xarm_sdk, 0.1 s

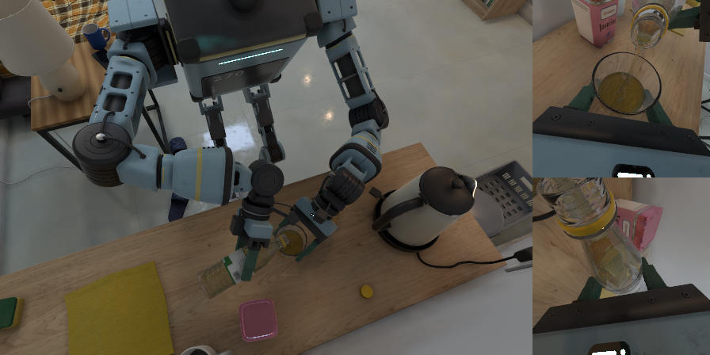R 636 -178 123, 66 -48 -58, 70 9 71, 60. L 609 -48 45, 30 -76 -58, -93 -36 -1, 75. Camera 761 -181 792, -42 17 -89, 34 94 2
right.set_servo_cartesian([635.8, -178.2, 122.6, 129.2, 23.3, 71.9])
right.set_gripper_position(464)
left.set_servo_cartesian([608.9, -47.6, 44.8, -178.9, -54.7, -70.0])
left.set_gripper_position(582)

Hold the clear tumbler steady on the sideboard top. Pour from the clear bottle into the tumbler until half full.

right.set_servo_cartesian([635.8, -177.4, 111.0, 132.8, 16.4, 73.5])
right.set_gripper_position(388)
left.set_servo_cartesian([608.7, -47.6, 44.8, -178.8, -54.7, -70.1])
left.set_gripper_position(506)
